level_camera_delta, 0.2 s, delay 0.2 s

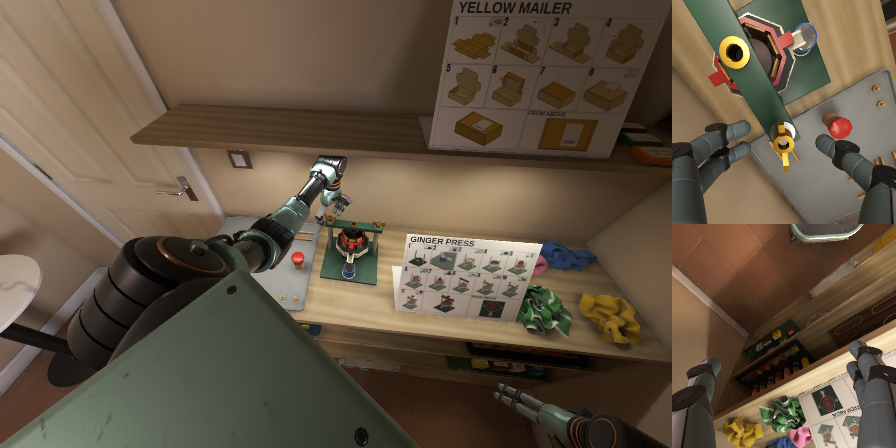R 445 669 17, 17 97 19, -75 0 66, 126, tips 0 -75 146, 12 74 147, -12 74 147. L -23 627 595, -5 100 -4, -63 -6 -77, 63, tips 0 40 140, 12 -40 141, -12 -41 141. Base. Head 41 48. Camera 1705, 0 74 67, 100 0 0

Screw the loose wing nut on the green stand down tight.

R500500500500500500500 L500498500502500498501t500501500i500500500m500500500 B500500500 E499500
